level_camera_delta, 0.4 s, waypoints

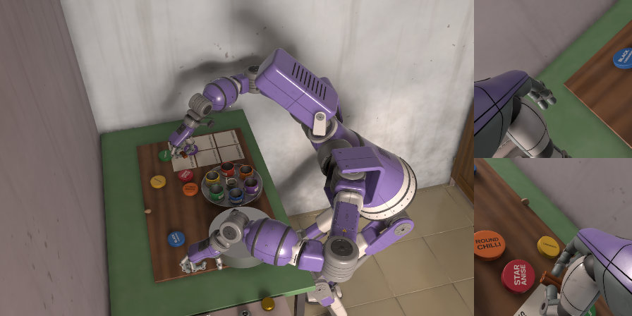R -272 1318 1498, -1 100 1, -86 0 -51, 8, tips 18 29 107, 18 58 109, 7 45 64, -10 43 57. L -161 1280 947, 0 100 0, 100 0 1, 79, tips 15 1 125, 24 -93 126, 6 -94 126, -10 -40 66. Base. Camera 1396, -3 67 75, 100 5 0

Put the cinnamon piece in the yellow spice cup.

R576506437499487499492t500501499i501495497m500500500 L500500500500500500501t500500500i500500500m500500500r500500500 B500500500
